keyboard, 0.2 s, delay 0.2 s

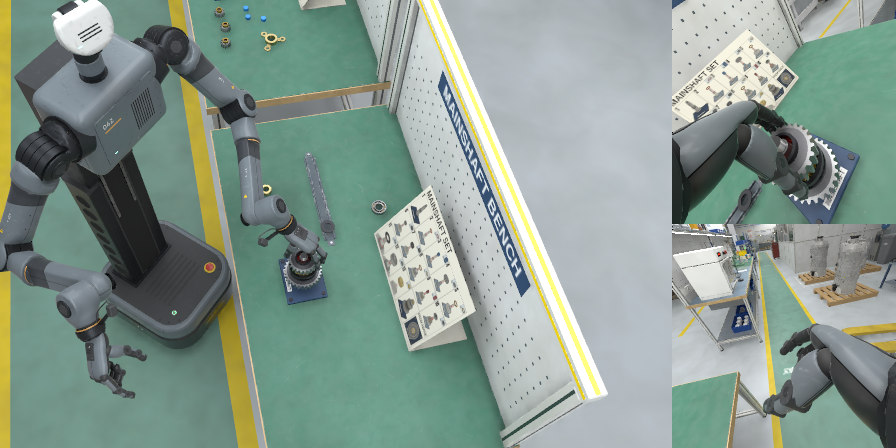R -383 1519 420, 66 74 -10, -24 8 -97, 48, tips 17 2 124, 28 90 125, 6 44 75, -13 40 66. L 8 1774 856, 0 100 -9, -96 3 28, 86, tips 17 8 124, 28 -96 126, 6 -94 126, -14 -43 56. Base. Camera 1922, 5 87 48, 100 -6 0

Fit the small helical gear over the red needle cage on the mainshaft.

L> f4 x15
